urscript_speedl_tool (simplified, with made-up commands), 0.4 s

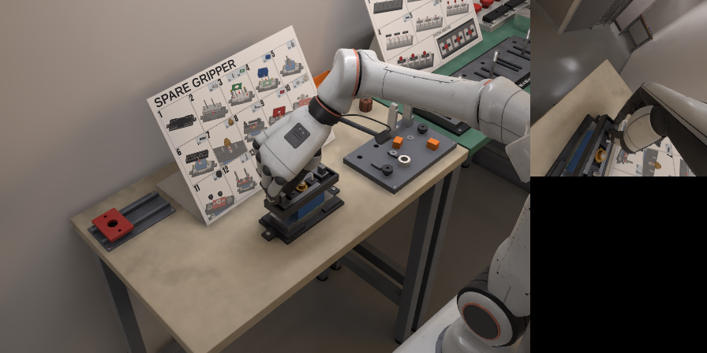R 1 835 876, -19 95 26, -75 3 -66, 4, tips 22 49 176, 22 85 178, 9 64 89, -14 61 79, -32 59 72. Base. Camera 942, -3 67 74, 100 4 0

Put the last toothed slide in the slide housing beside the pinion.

speedl(in_tool([-0.017, -0.003, -0.049, 0.00, 0.00, 0.00]), a=5)
rq_move(241)
set_thumb([0.000, 0.002, 0.002])
set_index([0.000, 0.000, 0.000])
set_middle([0.000, -0.005, 0.010])
set_ring([0.001, -0.003, 0.005])
set_little([0.001, -0.005, 0.007])
set_base([0.000, 0.000, 0.000])
